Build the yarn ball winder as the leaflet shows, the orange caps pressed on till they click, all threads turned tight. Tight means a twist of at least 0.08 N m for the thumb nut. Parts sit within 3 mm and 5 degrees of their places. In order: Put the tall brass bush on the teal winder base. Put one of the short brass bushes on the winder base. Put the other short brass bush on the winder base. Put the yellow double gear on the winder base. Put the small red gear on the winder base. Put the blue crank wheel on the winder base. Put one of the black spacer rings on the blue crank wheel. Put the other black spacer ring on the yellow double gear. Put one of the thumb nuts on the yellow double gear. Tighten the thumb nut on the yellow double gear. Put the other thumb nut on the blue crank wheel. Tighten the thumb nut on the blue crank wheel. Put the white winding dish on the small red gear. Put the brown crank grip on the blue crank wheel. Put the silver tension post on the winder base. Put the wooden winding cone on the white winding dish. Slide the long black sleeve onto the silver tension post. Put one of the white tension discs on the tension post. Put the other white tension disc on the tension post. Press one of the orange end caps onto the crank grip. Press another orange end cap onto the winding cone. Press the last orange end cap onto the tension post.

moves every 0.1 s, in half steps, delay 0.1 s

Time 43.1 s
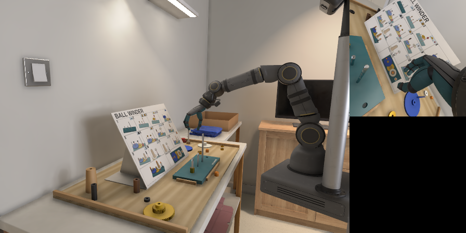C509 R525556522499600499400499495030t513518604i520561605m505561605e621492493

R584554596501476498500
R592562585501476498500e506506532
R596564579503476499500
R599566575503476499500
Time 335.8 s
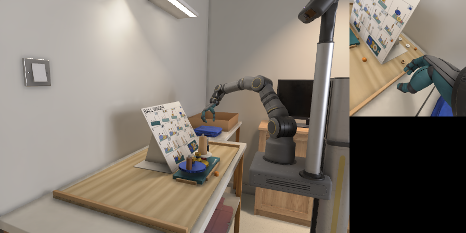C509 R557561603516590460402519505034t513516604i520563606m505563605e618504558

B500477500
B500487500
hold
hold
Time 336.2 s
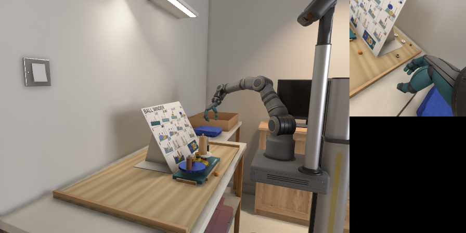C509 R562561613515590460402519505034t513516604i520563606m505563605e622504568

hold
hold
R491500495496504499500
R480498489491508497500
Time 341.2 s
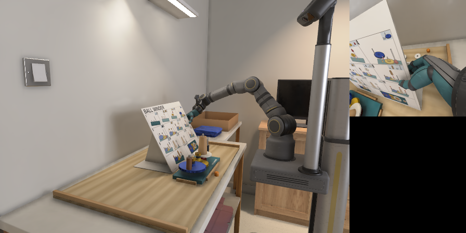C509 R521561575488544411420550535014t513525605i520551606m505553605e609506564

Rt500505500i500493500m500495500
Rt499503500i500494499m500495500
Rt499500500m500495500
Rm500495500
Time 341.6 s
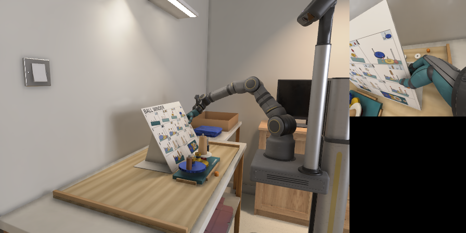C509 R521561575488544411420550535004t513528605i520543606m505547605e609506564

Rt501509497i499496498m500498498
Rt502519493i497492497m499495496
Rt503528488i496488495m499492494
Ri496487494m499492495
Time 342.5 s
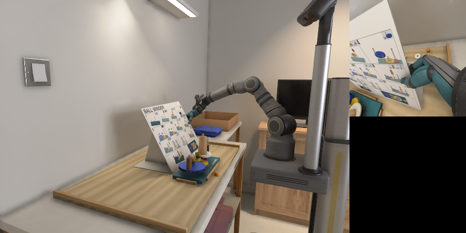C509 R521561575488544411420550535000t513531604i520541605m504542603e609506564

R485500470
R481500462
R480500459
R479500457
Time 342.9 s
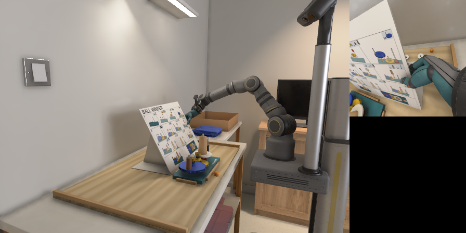C509 R518561570488544411420550535000t513531604i520541605m504542603e608505562

R479500455
R479500457
R479500457
R479500457
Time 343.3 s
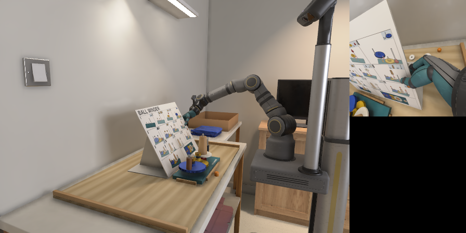C509 R514561562488544411420550535000t513531604i520541605m504542603e607503560

R479500457
R479500457
R479500457
R479500457
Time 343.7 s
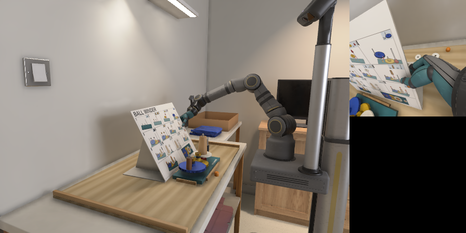C509 R511561554488544411420550535000t513531604i520541605m504542603e606503557

R479500457
R478500459t502525488m500493496
R477500463
R475500466
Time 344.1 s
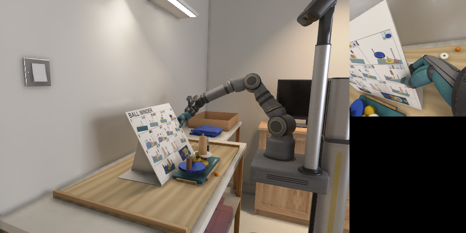C509 R507561546488544411420550535000t513531604i520541605m504542603e604502555

R473500472
R472500476
R473500480
R478500484
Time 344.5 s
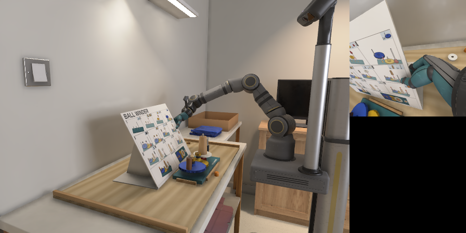C509 R502561540489544411420550535000t512532604i520541605m504542603e601503554

R484500490499500502500
hold
R496500499
hold
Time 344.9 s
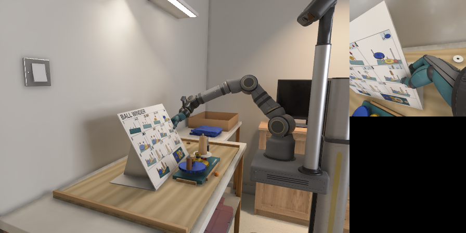C509 R499561538488543411420549534000t512532604i520541605m504542603e599504553

Rt502524489i495485493m500493497
hold
Rt501518492i496489494m500495497
Rt500507498i498496499m500498499
Rt499500500i499501500m499501500
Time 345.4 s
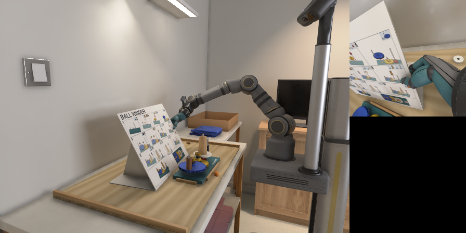C509 R499561538488543411420549534000t512531604i521541605m505542604e599504553

Rt499499500i498502500m499502500
R500500500t500499500i500502500m499502500
Rt500498500i500502500m500503500
Rt500495499i500507500m500506500
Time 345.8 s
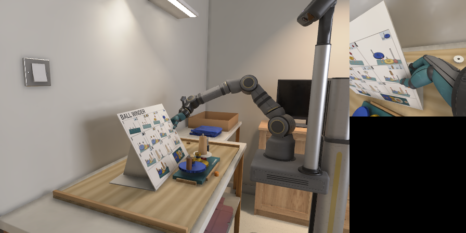C509 R499561538488543411420549534002t512529605i520543605m504544604e599504553

Rt500489499i499516500m501512501
Rt500487500i500517500m501516501
Rt500491500i500514500m501513501
Ri500507500
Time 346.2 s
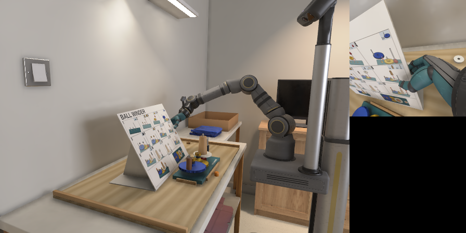C509 R499561538488543411420549534023t512520604i520556605m505555604e599504553

hold
hold
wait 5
R501498503
R504496512
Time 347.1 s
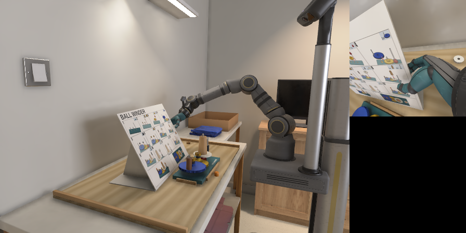C509 R499561538488543411420549534034t512515604i520563605m505562605e599504553

R508494526
R511490542
R514488551
R511492554504496501500
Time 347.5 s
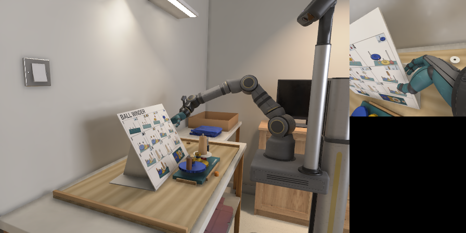C509 R500560542488543411420549535034t512515604i520563605m505562605e599505554

R506500557512492502500
R494516557529482508500
R480530559544472513500
R470542564558462515500
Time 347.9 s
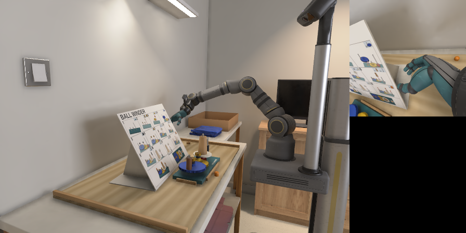C509 R501560553492550414417545534034t512515604i520563605m505563605e599507557

R467550567566458518500
R467552567568458518500
R469554568568458518500
R469554568568456518500
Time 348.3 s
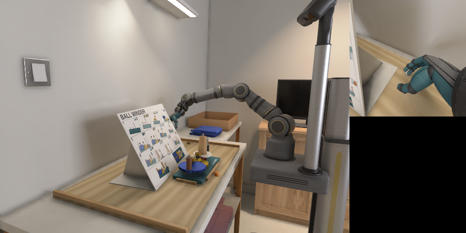C509 R495570565504579439406523524034t512515604i520563605m505563605e590516559

R470554566568456518500
R471550560564462517500
R477546551556466515500
R483534539540476511500
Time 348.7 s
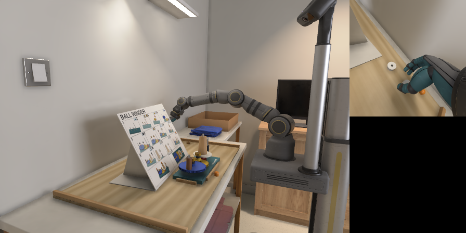C509 R490580579505598479400505503034t512515604i520563605m505563605e585524559

R489522526527484509500
R496510513513492504500
R498502506
hold
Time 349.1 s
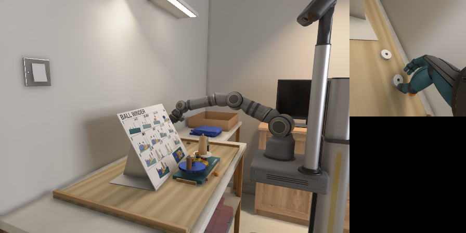C509 R487586585500600499400500491034t512515604i520563605m505563605e584527559

R500498500
hold
Rt500497500i500503500m500504500
Rt500495500i500505500m500506500
Ri500505500
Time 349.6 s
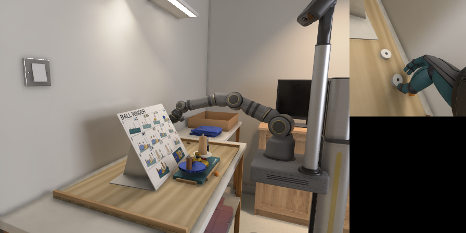C509 R487586585500600500400500491035t512515604i520563605m505563605e583527559

hold
hold
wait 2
R501510498
R502520494
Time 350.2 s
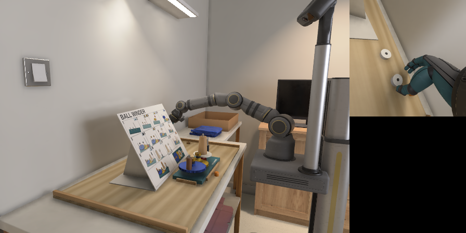C509 R487586585500600500400500491045t512511604i520568605m505568605e583527559

R501530496
R503532499
R502530501
R502522501
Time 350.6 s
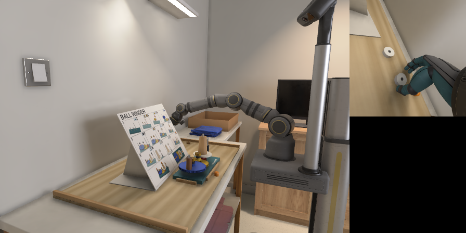C509 R487590585500600500400500491045t512511604i520568605m505568605e583528560

R500512500
hold
hold
Rt501504500i500497500m500498500
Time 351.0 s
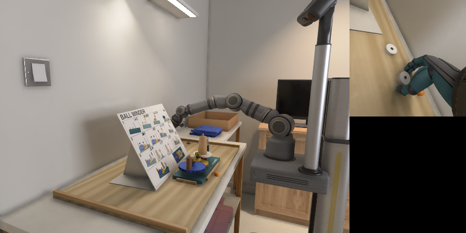C509 R487593584500600500400500491045t512511604i520568605m505568605e583528560

Rt501506500i500495500m500496500
hold
Rt500505500i500495500m500496500
Ri500495500m500496500
Rt500503500i500495500m500496500
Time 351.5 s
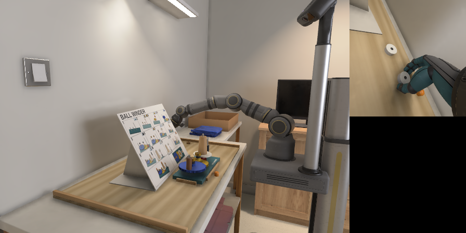C509 R487593584500600500400500491035t513516604i520564605m505564605e583529560

Rt500504500i500495500m500496500
Ri500495500m500496500
Ri500494500m500496501
R502502501t500504501i500494500m500496501
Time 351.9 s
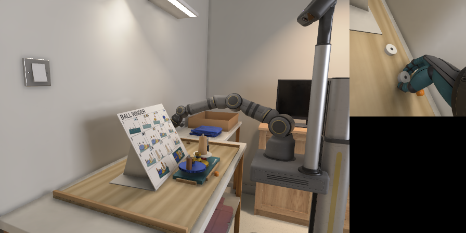C509 R487593584500600500400500491028t513518604i520559606m505559605e583528560

Rt500499500i499494500m500501500
Rt500502499i499498499m500498499
Rt500507498i499496498m500496498
Rt501513497i499494498m500493498
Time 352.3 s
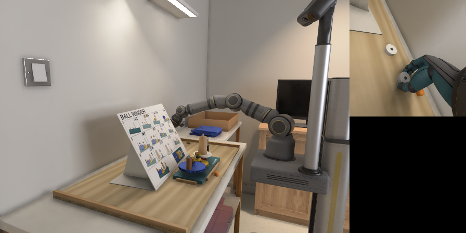C509 R487593584500600500400500491026t513518604i520556606m505558605e583528560

Rt501514497
Ri499494499
hold
Rm500494498
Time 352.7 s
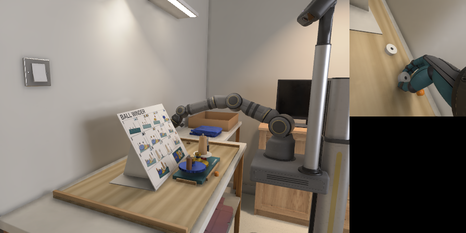C509 R487593584500600500400500491024t513520604i520555605m506557605e583528560

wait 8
R500490500
R503476497500498500500
R519458481500484500500t501511498i499495499
R541448461500468500500t500509498i500496499m499496499
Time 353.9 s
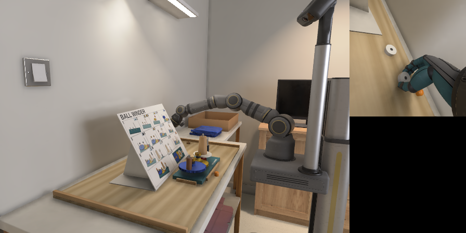C509 R487592584500600500400500491024t513520604i520555605m506557605e583528560

R563446439500448500500
R579448421500434500500t501511498m499495499
R587450409500426500500t501512498i499495499m500494498
R589448405498424499500t501513497m500493498
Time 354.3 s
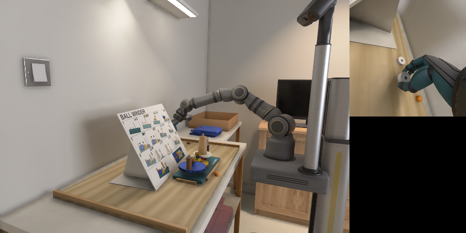C509 R497582574500600501407500463024t512520604i521555605m505557605e592517561

R585448402499424497500
R584448401499424497500i499494498
R580448398499424497500
R577448395498424499500
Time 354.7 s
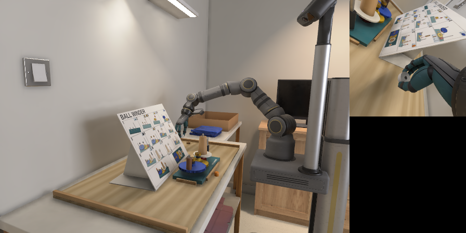C509 R513573557499600501435500424023t512520604i520556606m505557605e602507560

R573448394498424499500
R573446394499424497500e515478480
R572446393499424497500
R568448396499426497500
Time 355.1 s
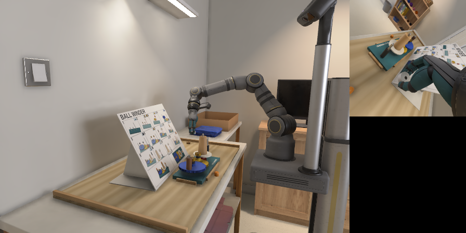C509 R527564537499600501477500403023t512520604i520555605m505557605e607501556

R563460407499434497500
R551476422499444497500
R533498452499466497500
R514516477498484499500t501511498i499495499m500494498
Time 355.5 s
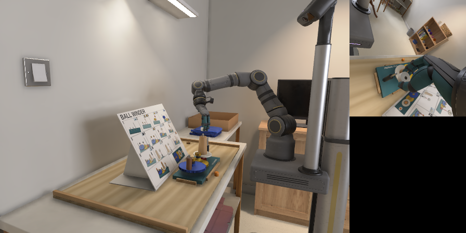C509 R539556520500600500520501402023t512520604i520555605m505557605e608498552

R503518497t501508498i499496499m500495498
hold
Rt501509498
hold
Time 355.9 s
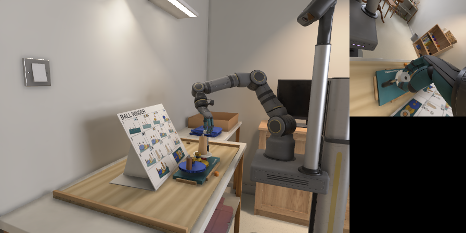C509 R541559517500600500526500404024t513520604i520556605m505557605e607499552

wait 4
R504502499
R508506501
R508512501
R504518501
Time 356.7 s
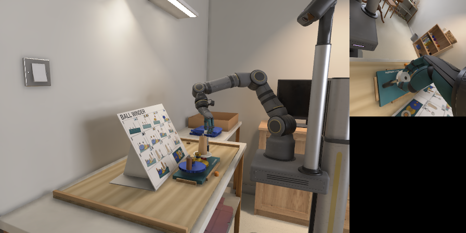C509 R542559517500600500526500403024t513520604i520556605m505557605e608498552

R500524500
R500524500
R500518500
R500512500
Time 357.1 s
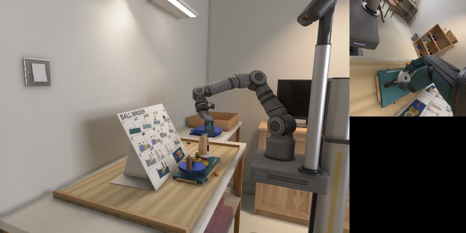C509 R542564517500600500526500404024t513520604i520556605m505557605e607499552

R500506500
R500504500
R500502500
R500502500
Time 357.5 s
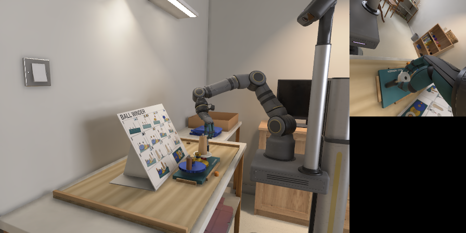C509 R542565517500600500526500404024t513520604i520556605m505557605e607499553

R500504500
R500504500
R499506502
R501506503
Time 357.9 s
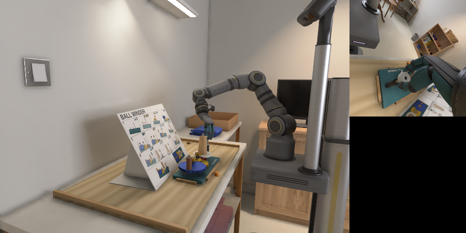C509 R542566516500600500526500404024t513520604i520556605m505557605e607500553

hold
hold
hold
R499506502
R499516502
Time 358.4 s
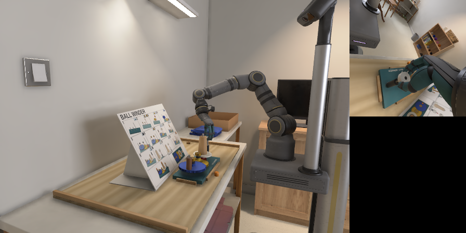C509 R542567517500600500526500404024t513520604i520556605m505557605e607500553

R500528500
R500532500
R500528500
R499520502
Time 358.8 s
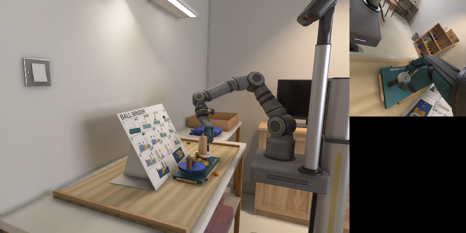C509 R542571517500600500526500404024t513520604i520556605m505557605e605501554

R500512500i500497499
hold
hold
hold
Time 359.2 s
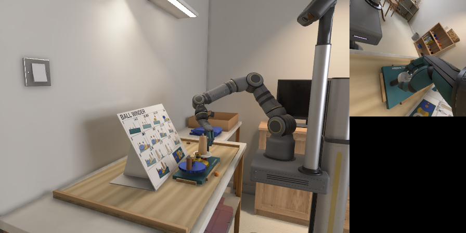C509 R542574516500600500526500404024t513520604i521556605m505557605e604502555

Rt500505499i500498500m500497499
Rt500499500i499500500m500499500
Ri500501500m500501500
Rt500499500i500502500m500502500
Rt500499500i500503500m500503500
Rt500497500i500503500m500503500
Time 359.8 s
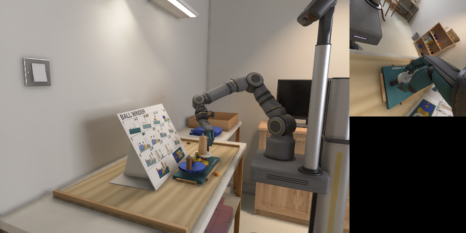C509 R542574516500600500526500404027t512518604i521557605m505558605e604502555

Rt500492500i500510500m500509500
hold
Rt500496500
hold
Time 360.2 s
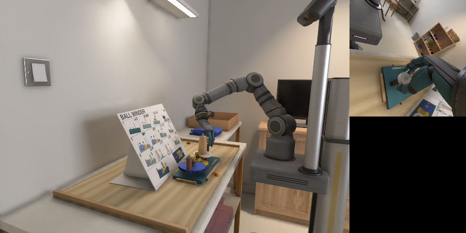C509 R542574516500600500526500404041t512512604i521565605m505566605e604502555

hold
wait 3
R501492503
R501480503
R499462502
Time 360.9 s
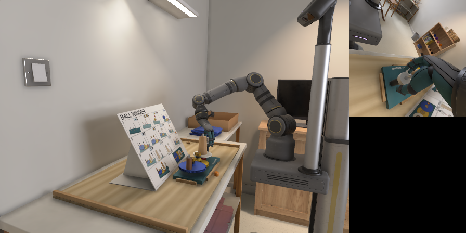C509 R542573517500600500526500404044t512511604i521568605m505568605e605502555

R500442500
R497436509500510500500
R492446529500526500500
R489468551500546500500
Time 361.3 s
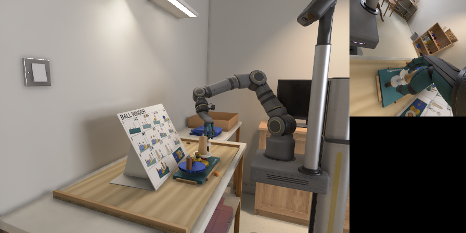C509 R541563517500600500523500403044t512511604i521568605m505568605e607499553

R485488571501564498500
R481502582500576500500
R478510585500582500500
R474512584500582500500
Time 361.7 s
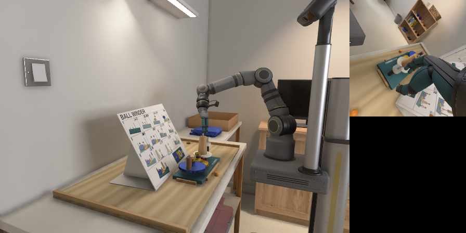C509 R538561530500600500482500402044t512511604i521568605m505568605e614495551

R468514578500582500500
R454520575500580500500
R438526572500574500500
R418532568500566500500
